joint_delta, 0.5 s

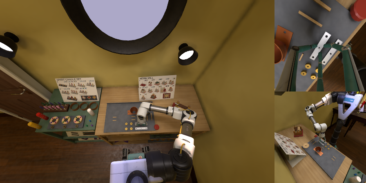R joints 57 38 -87 105 -120 81 72, 387 -77 23, 0 0 -100, -100 5 0, 27, tips 0 -19 202, 17 11 199, -18 10 199. Torso joints 523. Base. Camera 45 -13 1185, 54 -4 -84, -8 -100 0

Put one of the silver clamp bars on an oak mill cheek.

R554541510555556533472485t500521493i493484495m509484495 B500500500
